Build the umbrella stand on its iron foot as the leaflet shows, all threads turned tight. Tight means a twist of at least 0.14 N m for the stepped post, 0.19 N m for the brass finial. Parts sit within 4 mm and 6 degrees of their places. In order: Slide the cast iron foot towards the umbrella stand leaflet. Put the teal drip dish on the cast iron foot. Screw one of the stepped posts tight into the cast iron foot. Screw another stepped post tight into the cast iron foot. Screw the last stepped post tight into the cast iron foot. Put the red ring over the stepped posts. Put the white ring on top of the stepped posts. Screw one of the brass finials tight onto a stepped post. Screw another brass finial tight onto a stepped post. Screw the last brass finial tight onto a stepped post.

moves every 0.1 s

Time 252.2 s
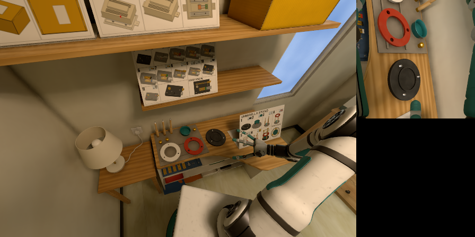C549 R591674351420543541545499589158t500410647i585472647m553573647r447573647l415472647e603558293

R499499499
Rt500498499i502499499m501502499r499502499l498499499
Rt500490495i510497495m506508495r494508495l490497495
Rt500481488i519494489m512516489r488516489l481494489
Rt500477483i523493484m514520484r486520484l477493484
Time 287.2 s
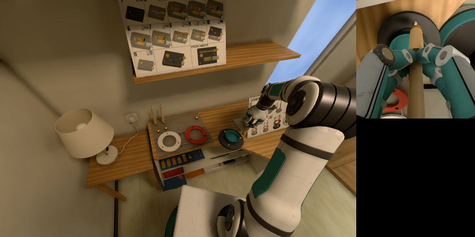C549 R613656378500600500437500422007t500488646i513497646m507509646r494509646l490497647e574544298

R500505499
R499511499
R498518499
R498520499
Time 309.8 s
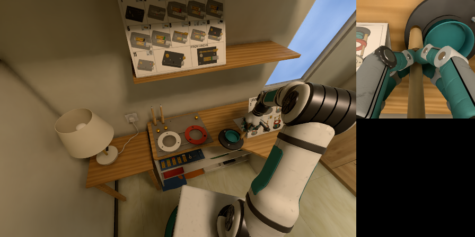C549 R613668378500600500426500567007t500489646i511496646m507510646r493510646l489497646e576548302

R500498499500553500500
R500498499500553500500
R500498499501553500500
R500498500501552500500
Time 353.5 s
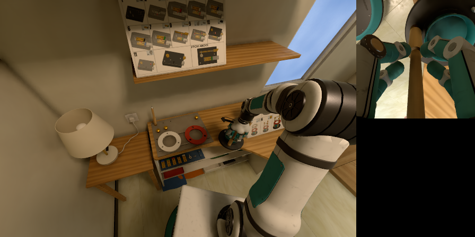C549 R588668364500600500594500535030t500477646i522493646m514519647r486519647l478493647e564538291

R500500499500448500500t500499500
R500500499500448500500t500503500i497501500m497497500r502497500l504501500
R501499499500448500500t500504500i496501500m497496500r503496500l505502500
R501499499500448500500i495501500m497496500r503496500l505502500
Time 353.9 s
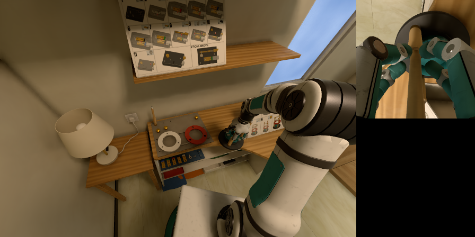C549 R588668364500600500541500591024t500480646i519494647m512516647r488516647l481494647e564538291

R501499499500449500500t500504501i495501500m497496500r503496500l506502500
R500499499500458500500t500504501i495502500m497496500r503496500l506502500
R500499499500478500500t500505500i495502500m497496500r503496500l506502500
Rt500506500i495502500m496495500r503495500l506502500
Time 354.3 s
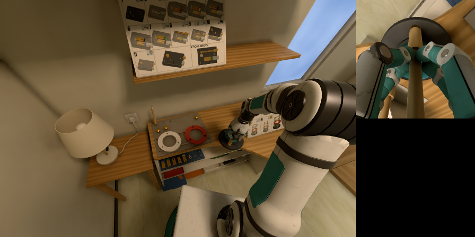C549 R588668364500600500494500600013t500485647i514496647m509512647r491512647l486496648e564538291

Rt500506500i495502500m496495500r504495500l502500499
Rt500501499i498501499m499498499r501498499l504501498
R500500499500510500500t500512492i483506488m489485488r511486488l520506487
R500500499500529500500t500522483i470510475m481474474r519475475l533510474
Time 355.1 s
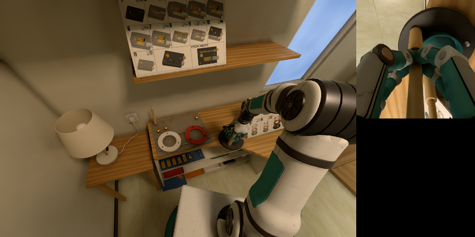C549 R588668364500600500571500570007t500488646i511496646m507509646r493510646l489497647e564538291

R500498499501550500500t500528479i463513465m477468464r522468465l540511463
R500498499501550500500
R500498499500546501500
R500498499500538501500
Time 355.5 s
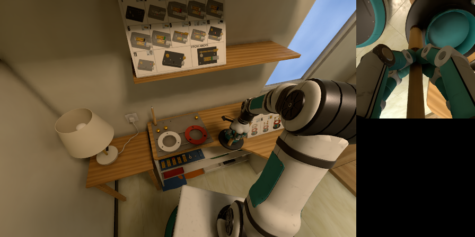C549 R588668364500600500600500507007t500489646i511496646m507509646r493509646l489497647e564538291

R500498499500532500500
R500498499500530500500
R500498499501527500500
R500498499501522500500
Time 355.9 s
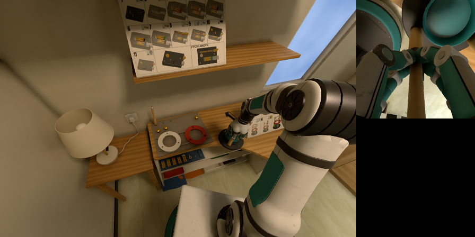C549 R588668364500600500594500465007t500489646i511494646m509508646r496511646l489498646e564538291

R500498499500518500500i463515464m474469463r519467465l539509463
R501498499500517500500m473470463l539507464
R501497499500517500500
R501497499500517500500i464517465r516465466l539505465
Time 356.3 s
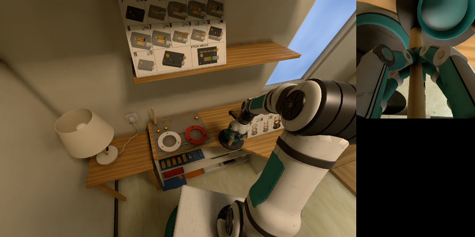C549 R588668364500600500582500442008t500489646i510494646m510506646r498511645l489500646e564538291

R500497499500517500500t500524483i469517471m474476471r512468473l535502472
R500497499500517500500t500520486i474516477m476481477r508471479l531499478
R501497499500517500500t501523484i471518473m473479473r510468475l534498474
R501497499500517500500t501525481i468519468m470477468r512466470l538498469
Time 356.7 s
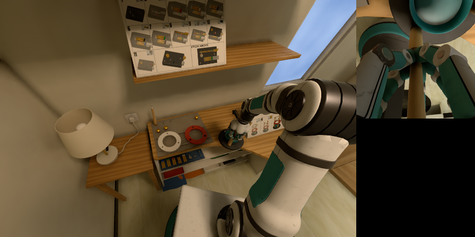C549 R588668364500600500564500423008t500488646i510493646m511506646r498511646l489501646e564538291

R501498499500514500500t501528479i465520464m469475464r513463466l541498465
R501497499501508500500t501528479i465521464m468475464
Rt501528478l541497464
Rt501528478i466522464r512463465l541496464
Rt501528478m467476464l541495464
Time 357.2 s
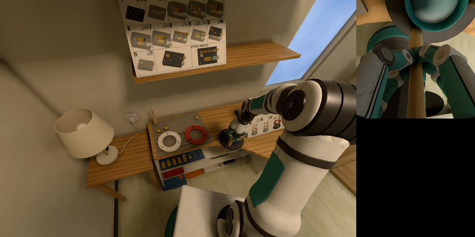C549 R588669364500600500557500418007t500488646i510493646m511506646r498511645l489500646e564538291

R501497499500502500500t501528478i466523464r511462465l542494464
R501497499500505500500t502528478
R501497499500506500500t502528478m466477464l542493464
Rt502528478i466524464r511462465l542492464
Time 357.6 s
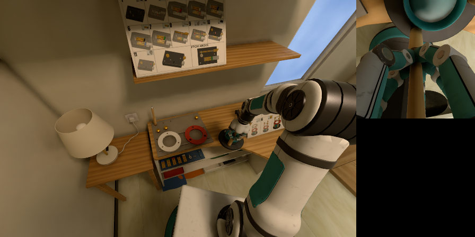C549 R588669364500600500553500415007t500488646i510493646m511506646r497511645l489500646e564538291

R501497499500502500500t502528478i467524463
Rt502528478i467525463m465477464r510461465l542491464
Rt502528478l542490463
Rt501517489i476514480m478482480r510475481l529498480
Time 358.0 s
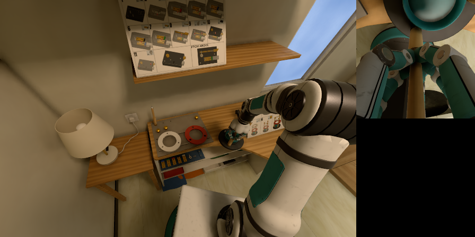C549 R588669364500600500552500415007t500488646i510493646m510506646r497511645l489500646e564538291

Rt500502499i498502499m498498499r501497499l503500499
Rt500499500i501500500m500501500r500501500l499500500
Rm500501500r499500500
Rt500500499r499500499l500499499
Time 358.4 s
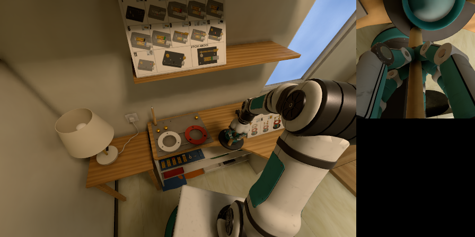C549 R588668364500600500551500414012t500486647i513492647m512507647r496513647l486500647e564538291

R500498499t500500499i500500499m500501499
R500493499t500497499i503499499m502503499r498502499l498498499
R500484499501500499500t500492500i507499500m503510500r492506500l492494499
R500472498503500499500t500489500i511499500m504513500r488509500l487491499
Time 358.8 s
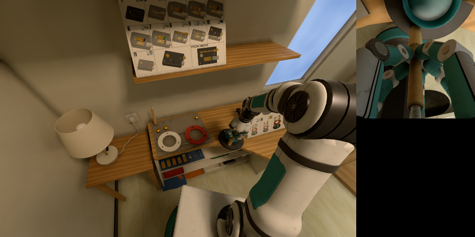C549 R588663364501600501551501414022t500480646i517492646m514513646r492516646l482496646e563537289

R500460498505500499500t500488501i512499501m504513501r489509501l487493500
R498452498508498498500t500499501i503501501m499503501r498501501l498498501
R494450499511493496500t500499501i502500501m500502501r499500501l500500501
R485454500512484494500t500497500i504499500m501503500r498502500l498499501
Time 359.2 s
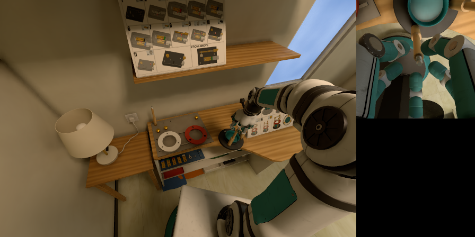C549 R586643365505599515558510419035t500474647i524492647m515521647r485521647l476492647e558531273

R473460503513473492500t500491500i508498500m504506500r495506500l493498500
R463468505512463490500i508498500m505506500r495506500l492497500
R456477506511457488500l495498500
R453488508508455486500
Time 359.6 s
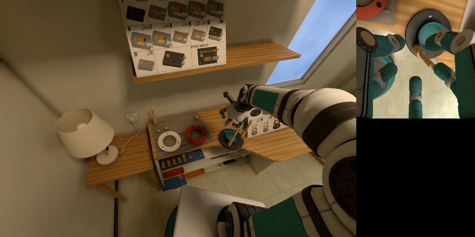C549 R569631368506593536594507466051t500466647i532490647m520527647r480527647l468490647e552528256

R451500511505454486500
R450511513502454486500r500501500
R449517514500455486500
R448520515500455486500
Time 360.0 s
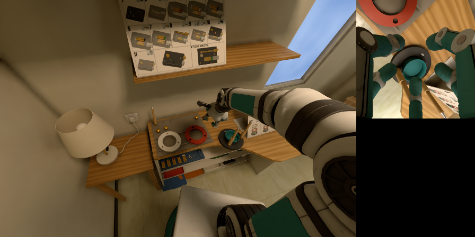C549 R546635374500592540593485533052t500466647i532489647m520527647r480528647l468489647e551528259

R447520515501455486500
R448520514502455486500
R448520514503455486500
R448520514504455486500
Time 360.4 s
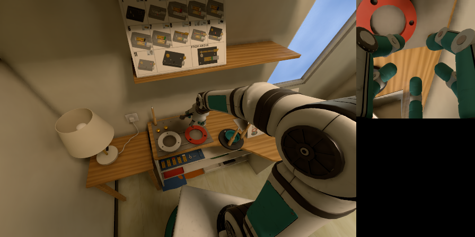C549 R523644381493591541546467582052t500466647i532489647m520527647r480528647l468489647e548530271

R448520514504455486500
R448520515505455486500
R448520515506455486500
R448520514507455486500
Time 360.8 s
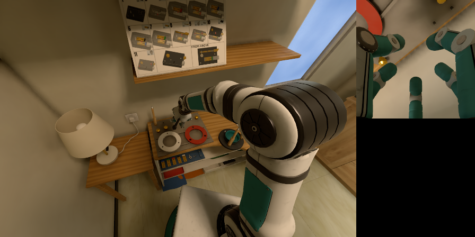C549 R500653387486590540477457587052t500466647i532489647m520527647r480528647l468489647e540535284

R449520514508456486500
R449519514509456485500
R449519512509456483500
R449517510508457481500
